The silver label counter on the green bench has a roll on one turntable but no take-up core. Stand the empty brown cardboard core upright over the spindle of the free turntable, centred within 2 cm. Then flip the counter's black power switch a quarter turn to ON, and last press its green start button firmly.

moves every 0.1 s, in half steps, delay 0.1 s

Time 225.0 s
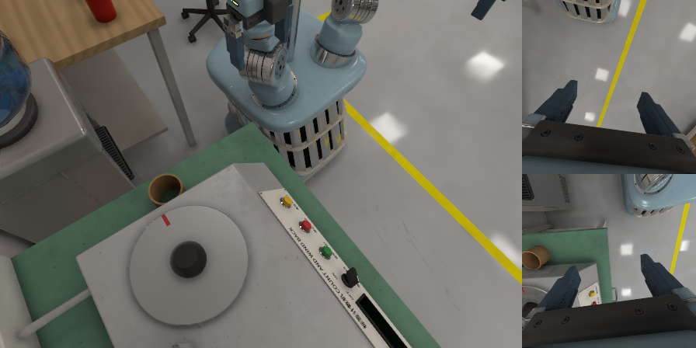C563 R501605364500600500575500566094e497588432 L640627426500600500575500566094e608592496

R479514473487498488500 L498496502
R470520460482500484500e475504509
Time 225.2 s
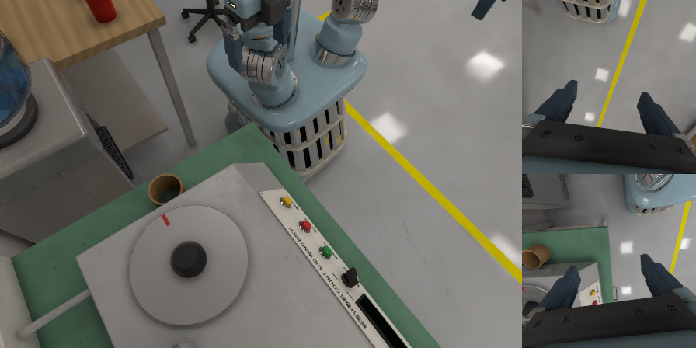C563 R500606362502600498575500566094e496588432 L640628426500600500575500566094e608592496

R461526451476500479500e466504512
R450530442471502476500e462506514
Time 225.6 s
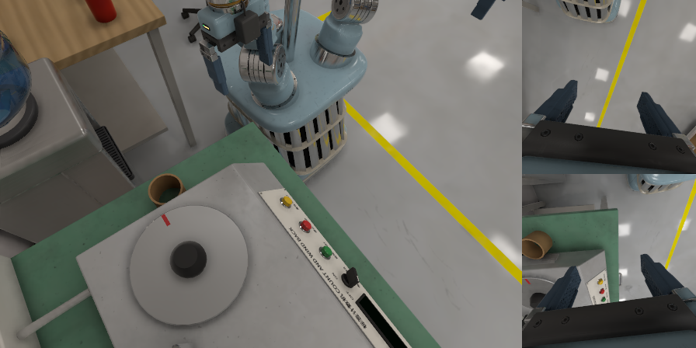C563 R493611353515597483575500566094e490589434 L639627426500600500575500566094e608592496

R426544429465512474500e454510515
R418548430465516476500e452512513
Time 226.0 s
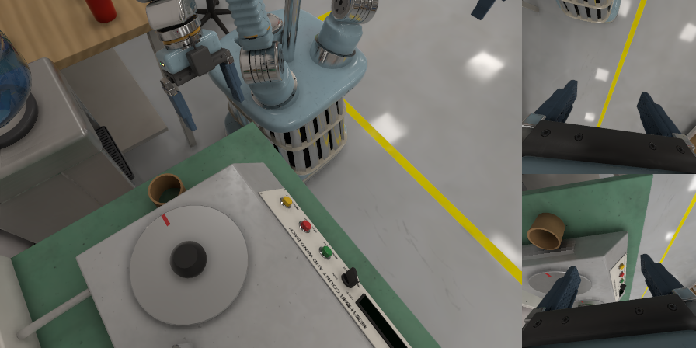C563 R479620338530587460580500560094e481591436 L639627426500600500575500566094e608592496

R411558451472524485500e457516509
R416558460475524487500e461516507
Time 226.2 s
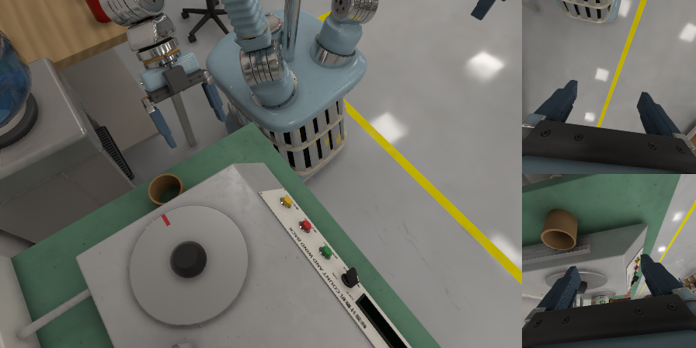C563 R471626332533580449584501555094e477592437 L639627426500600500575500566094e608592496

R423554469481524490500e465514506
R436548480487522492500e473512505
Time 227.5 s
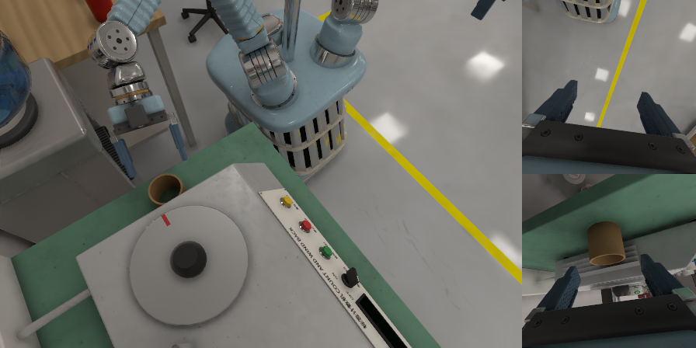C563 R451642324527567431593500536094e468596437 L639627426500600500575500566094e608592496

hold
hold
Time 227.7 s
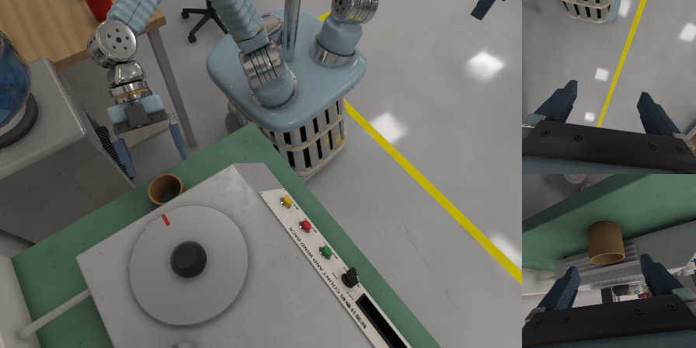C563 R451641324527567431593500536094e468596438 L639627426500600500575500566094e608592496

hold
R501508492500500500495
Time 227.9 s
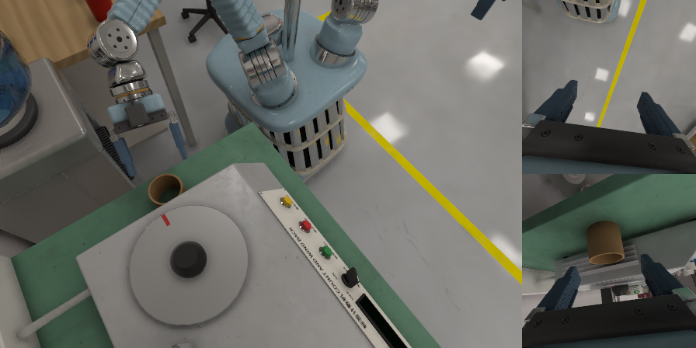C563 R452641324527567431593500536094e468596438 L639627426500600500575500566094e608592496

R502522480500498500500
R508542467500496500495
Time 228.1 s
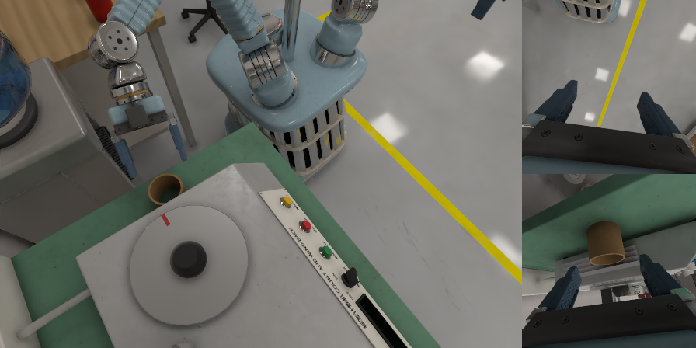C563 R452643323527567431593500536089e468596437 L639627426500600500575500566094e608592496

R513552459500496500496
R515550461
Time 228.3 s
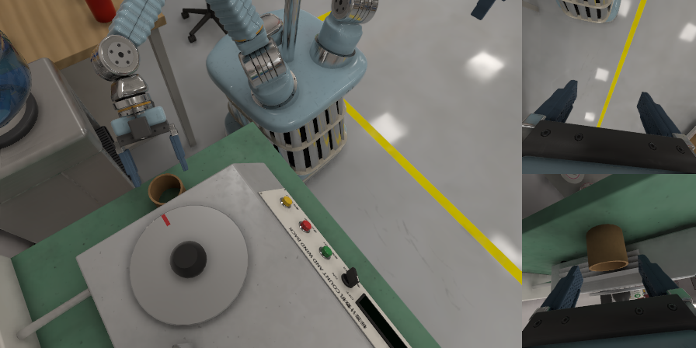C563 R453647319528567431593500538085e467596434 L639627426500600500575500566094e608592496

R512540469500500500495
R509526479
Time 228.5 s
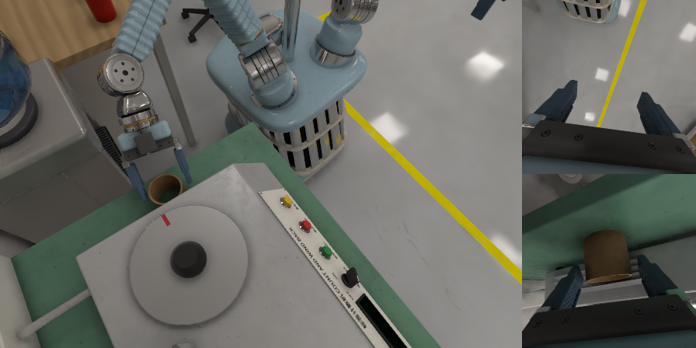C563 R454653315529567432592500538080e466596429 L639627426500600500575500566094e608592496

R508518485500500502495
hold
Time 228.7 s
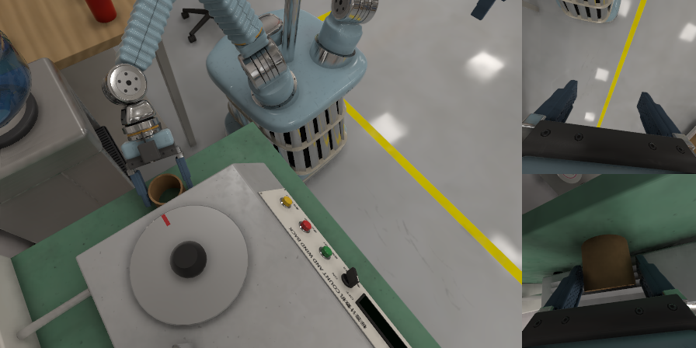C563 R455656313529567432592500538075e466596426 L639627426500600500575500566094e608592496

R500500498498500500495
hold
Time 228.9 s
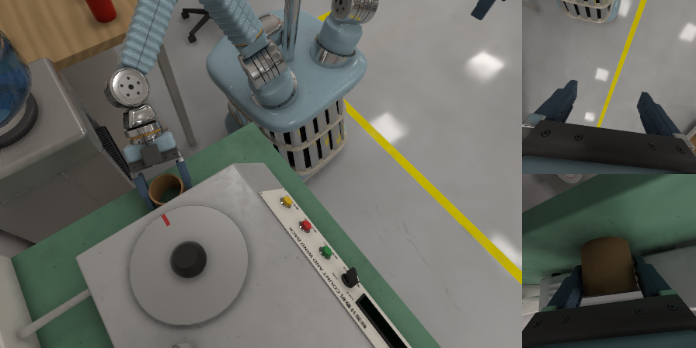C563 R455656312528567432592500538072e466596425 L639627426500600500575500566094e608592496

R500496502500502500495
hold
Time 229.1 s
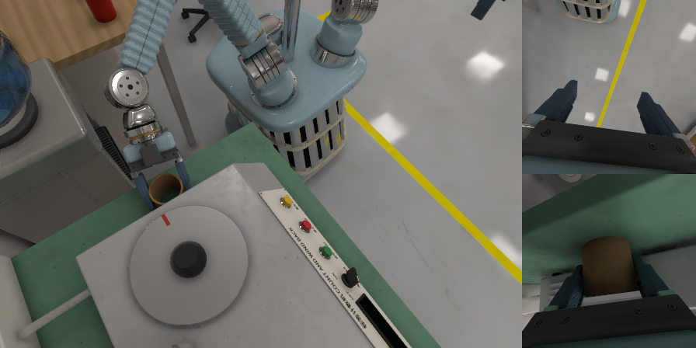C563 R455656312528567431592500538072e465596425 L639627426500600500575500566094e608592496

R500496502500500500495
R500488502
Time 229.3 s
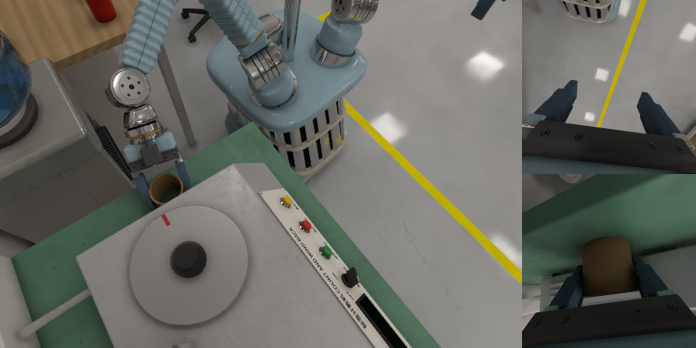C563 R455656312528567431593500538071e466596425 L639627426500600500575500566094e608592496

R500472502500500500505
R500446502
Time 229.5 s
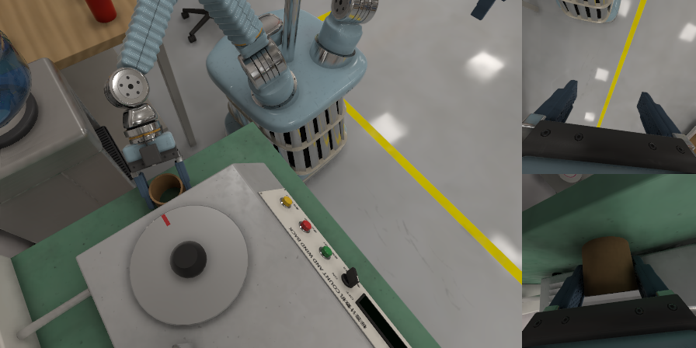C563 R455656312528567431593500538071e466596425 L639627426500600500575500566094e608592496

R500418504
R500396502
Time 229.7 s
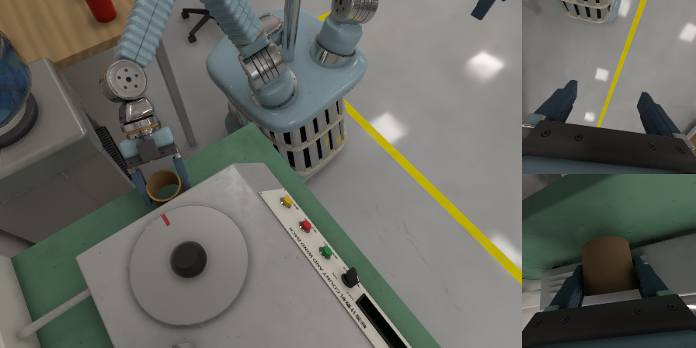C563 R455650312528567431593500538071e466596426 L639627426500600500575500566094e608592496

R502384500
R507384489498502500500
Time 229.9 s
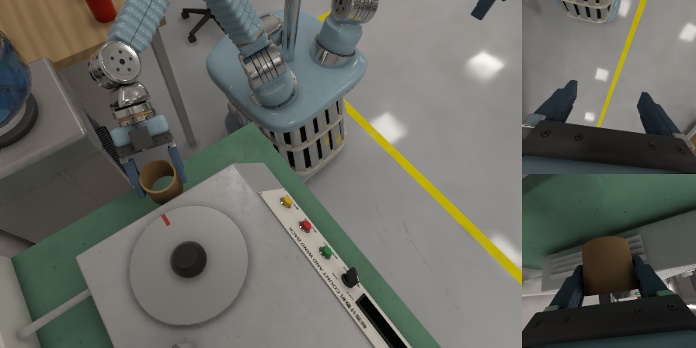C563 R455639312528567432593500538071e468595427 L639627426500600500575500566094e608592496

R513388473498508500500
R524406450500514500500
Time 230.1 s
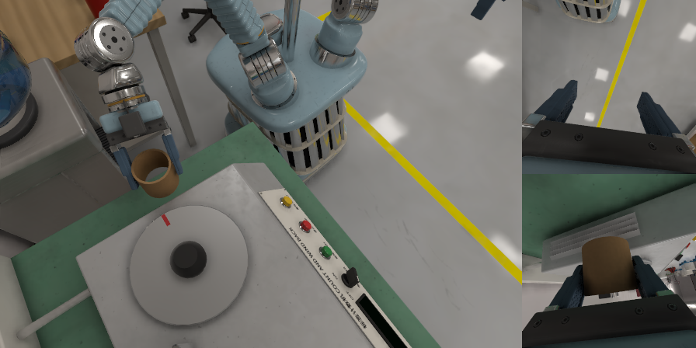C563 R456628311527567431593500537071e469594426 L639627426500600500575500566094e608592496

R533430425500522500500
R541460406498526500500
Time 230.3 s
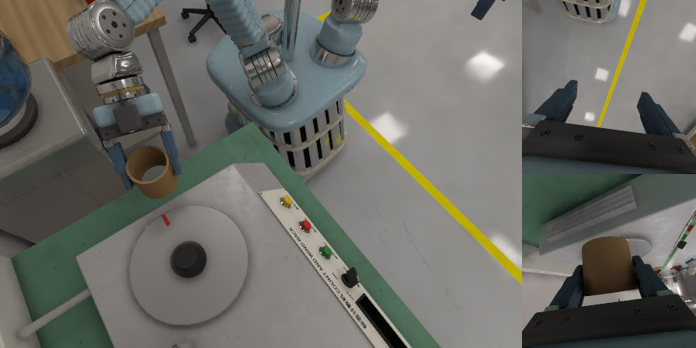C563 R460618303521568430596500529071e473593418 L639627426500600500575500566094e608592496

R546486399498528500500
R546502401498530500500
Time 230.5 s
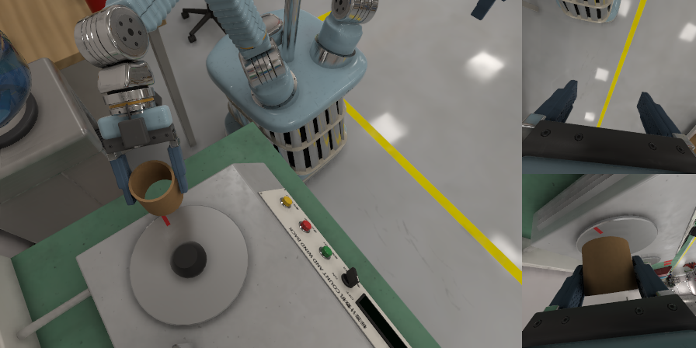C563 R463616295516568428598500522071e475593414 L639627426500600500575500566094e608592496

R543508404498528500500
R538508420496524500500
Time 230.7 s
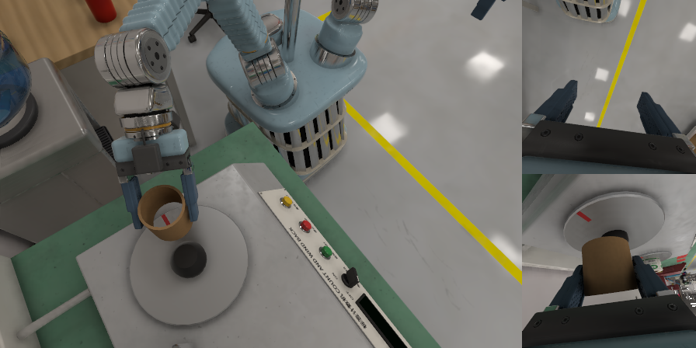C563 R468617285509568427599500512071e478594406 L639627426500600500575500566094e608592496

R529506441498518500500
R518500466498512500500
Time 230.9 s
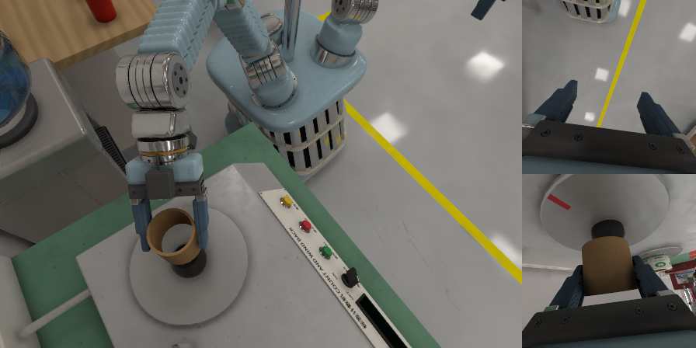C563 R471619277503567426600500504071e481595399 L639627426500600500575500566094e608592496

hold
hold
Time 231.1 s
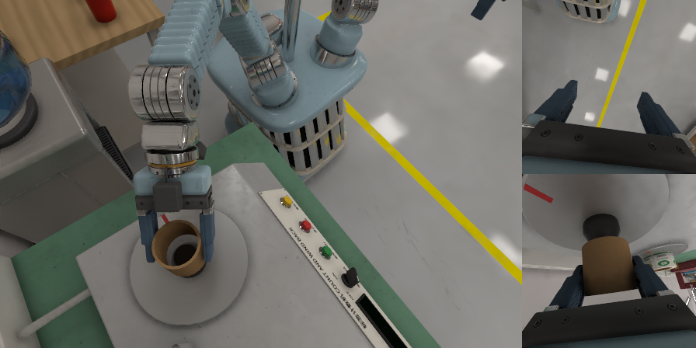C563 R473619274501567426600500500071e483596395 L639627426500600500575500566094e608592496

hold
R500496502
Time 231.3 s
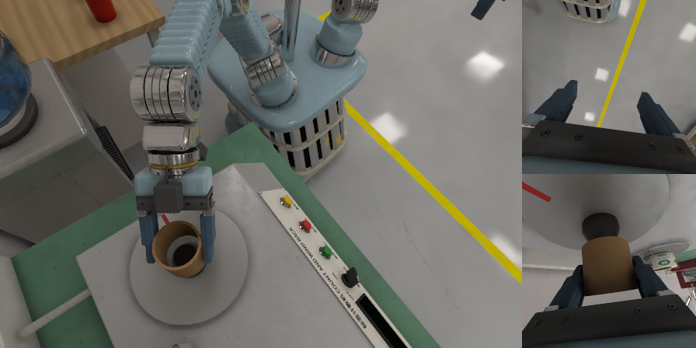C563 R473619274501567426600500501071e483596395 L639627426500600500575500566094e608592496

R500498502
R498510502504500502500
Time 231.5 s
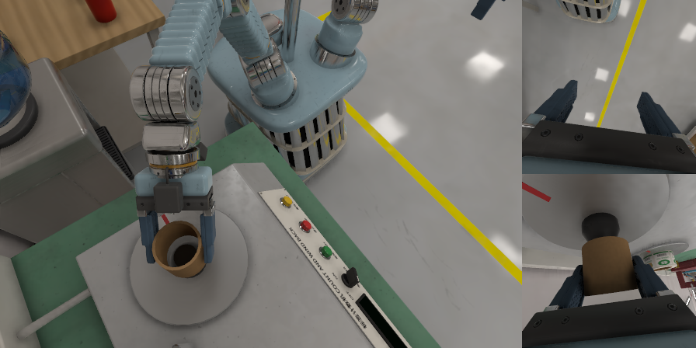C563 R473619274501567426600500501071e483596395 L639627426500600500575500566094e608592496

R498520504508500503500
R498524504
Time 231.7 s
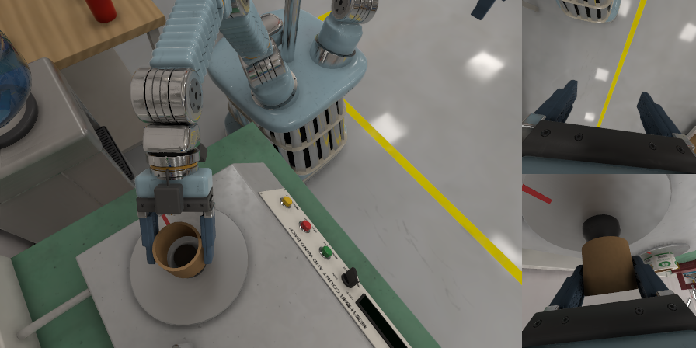C563 R473621274500568427600501501071e483596395 L639627426500600500575500566094e608592496

R498522504504500500500
R498516502
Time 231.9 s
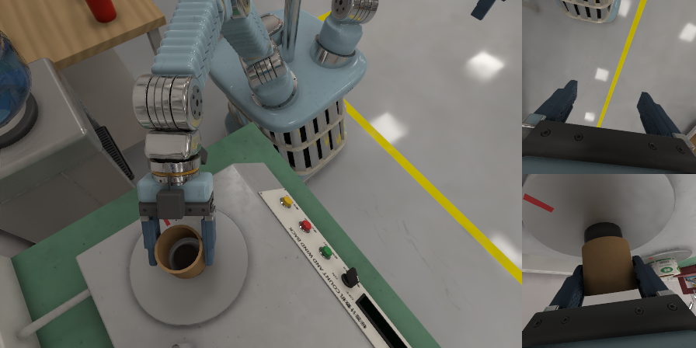C563 R472624274500570428600501501071e483597394 L639627426500600500575500566094e608592496

R500512502
R500512502
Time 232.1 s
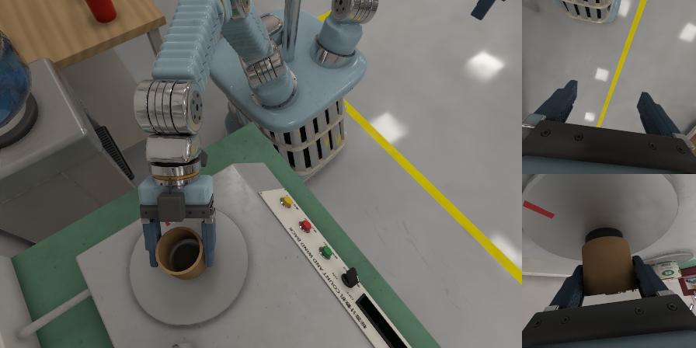C563 R472625274500570429600501501071e483597394 L639627426500600500575500566094e608592496

R502514504
R502520502
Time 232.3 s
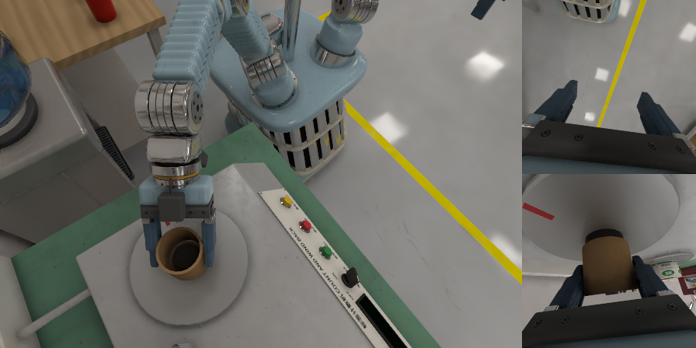C563 R472625274500569428600501501071e483597395 L639627426500600500575500566094e608592496

R500526502 L500498500
R500526500
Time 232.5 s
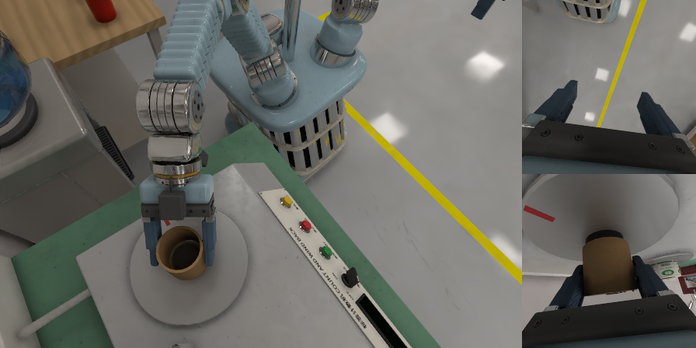C563 R472626274500569427600501501071e482596395 L640627426500600500575500566094e608592496

hold
hold
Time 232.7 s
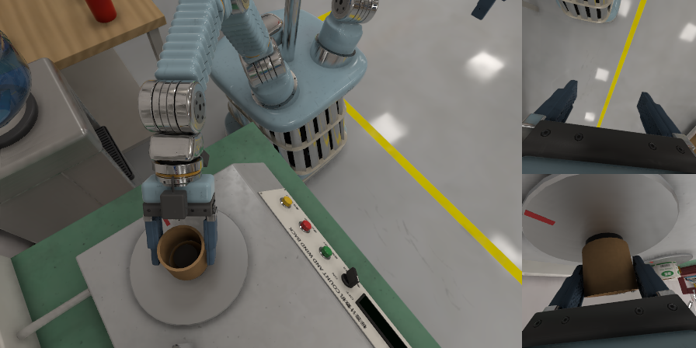C563 R473626275500569427600501501072e482596396 L640628427500600500575500566094e608592496

hold
hold
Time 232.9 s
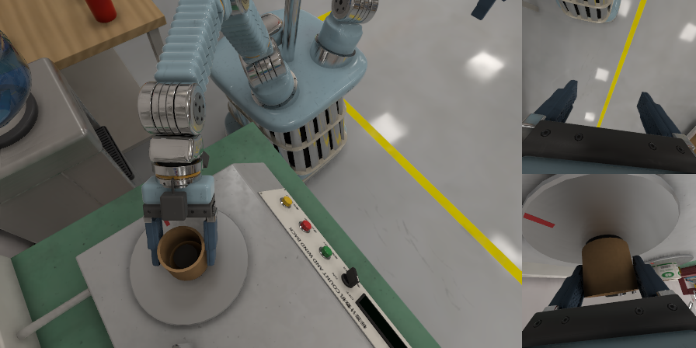C563 R472627275500569428600501501072e482596396 L640628426500600500575500566094e608592496

hold
R500508498
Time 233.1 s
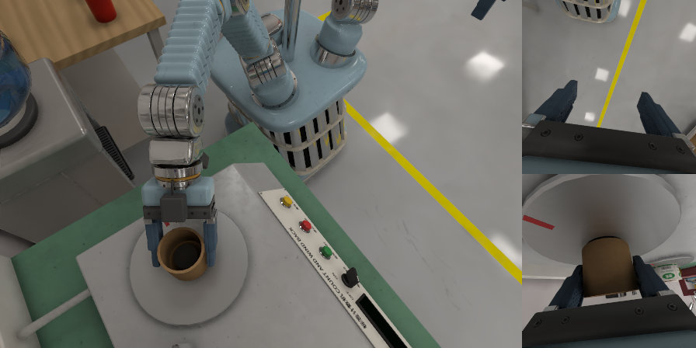C563 R472628274500570428600501501072e482596395 L640627426500600500575500566094e608592496

R500508496
hold
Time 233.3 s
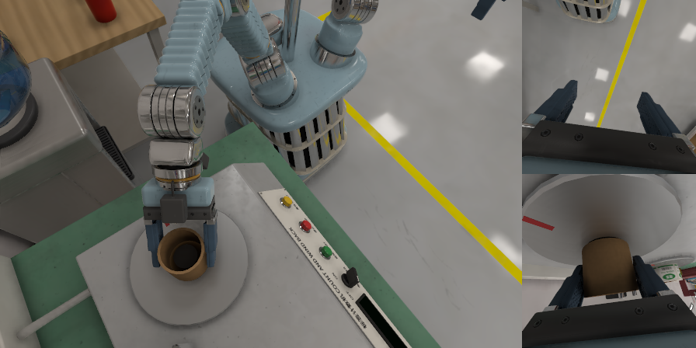C563 R472628274500570428600501501072e482596395 L640627426500600500575500566094e608592496

hold
hold
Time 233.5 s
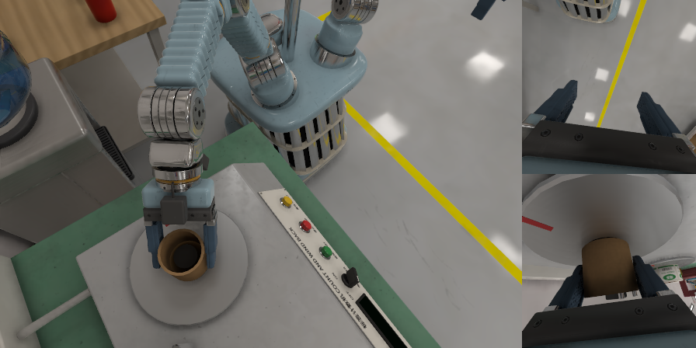C563 R472629274500570429600501501071e483597395 L640627426500600500575500566094e608592496

R500504498
R500504498
R500506498
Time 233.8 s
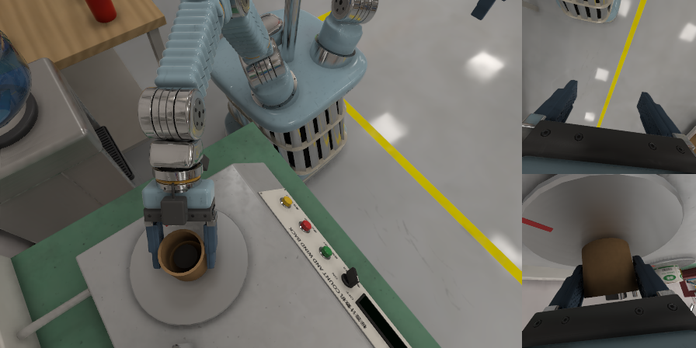C563 R472629274500570429600501501071e483597395 L640627426500600500575500566094e608592496

R500506496
hold
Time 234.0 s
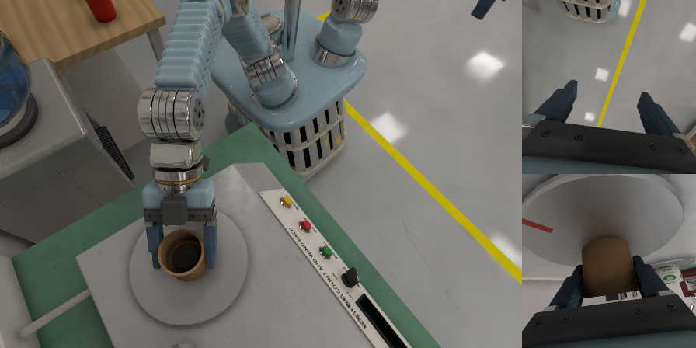C563 R472629274500570429600501501072e483597395 L640627426500600500575500566094e608592496

hold
R500504498500498502522
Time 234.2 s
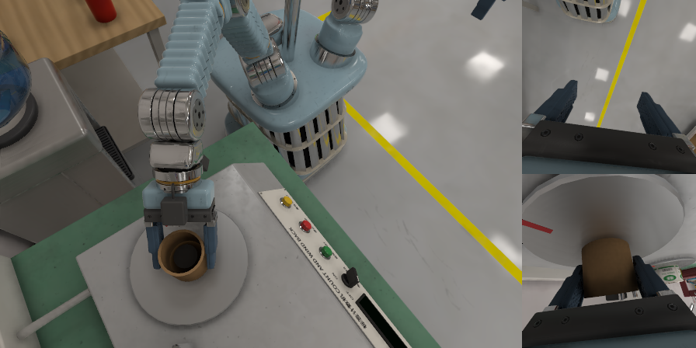C563 R472629274500570429600501501072e483597394 L640627426500600500575500566094e608592496

R500502498
R500498498500500500500
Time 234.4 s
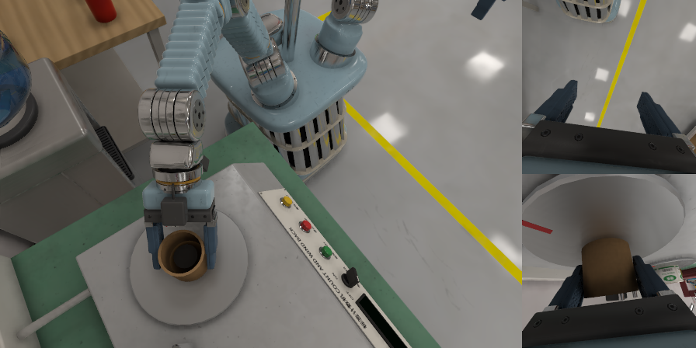C563 R472630274500570429600501501077e483597395 L640627426500600500575500566094e608592496

R499488506
R498480514
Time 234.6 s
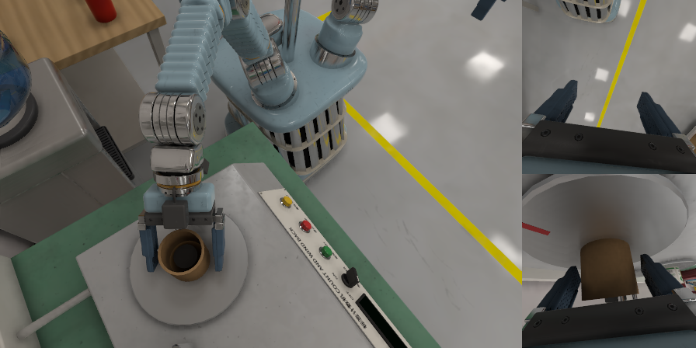C563 R472630273500570429600501501094e483597394 L640627426500600500575500566094e608592496

R499468526
R501450542
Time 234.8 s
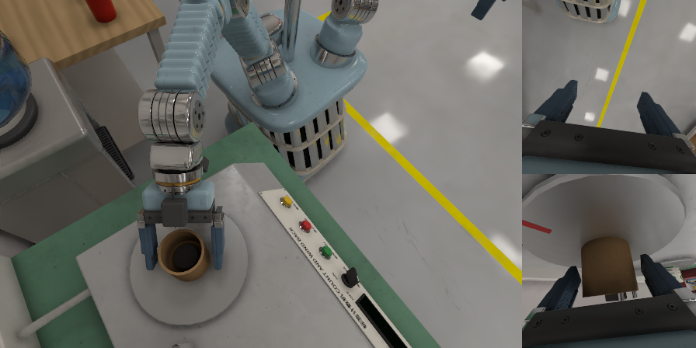C563 R472629274500570429600501501094e483597395 L639627426500600500575500566094e608592496

R505434557
R521428565502502502500
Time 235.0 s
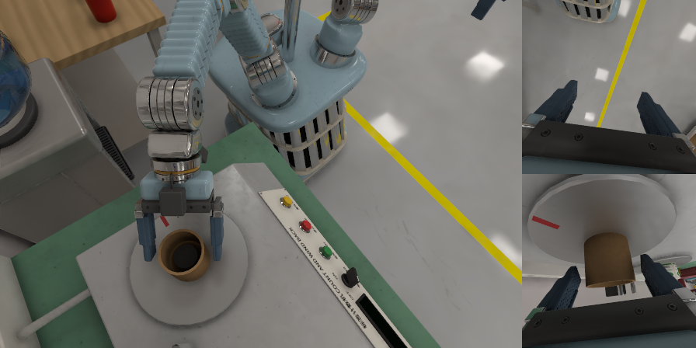C563 R472625277500570429600501501094e482595398 L639627426500600500575500566094e608592496

R539434561503504506495
R570464538505506509500
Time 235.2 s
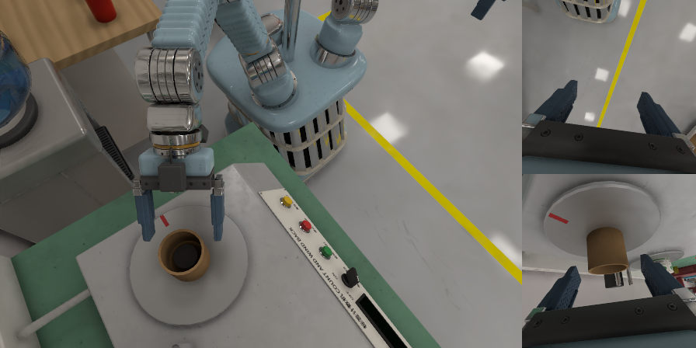C563 R474618284499570429600501501094e480594404 L639627426500600500575500566094e608592496

R593492515505510511500
R605512498507510513495
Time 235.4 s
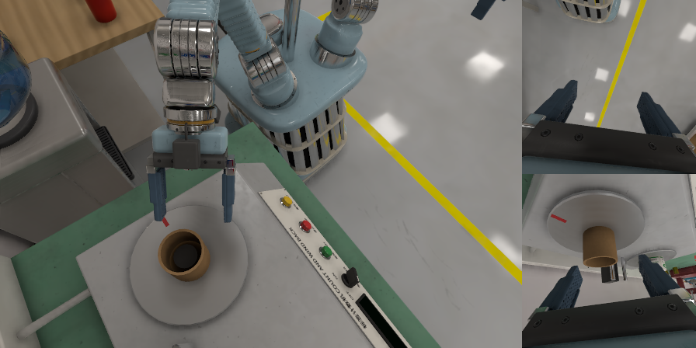C563 R479613288496571430600504499089e480593407 L639627426500600500575500566094e608592496

R605516494506510515500
R607518494504510515495
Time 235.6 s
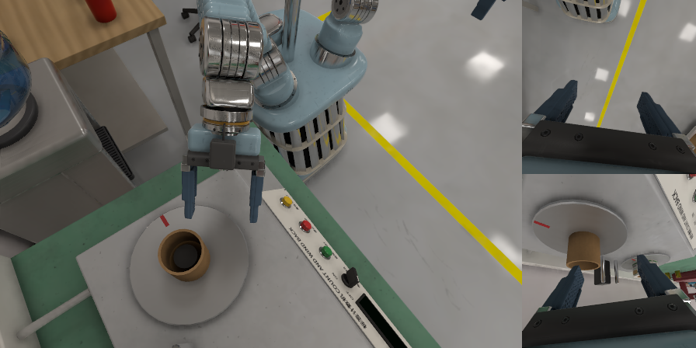C563 R490615288490572432599509495084e482593405 L640627426500600500575500566094e608592496

R607518496505510513500
R605518496505510513495
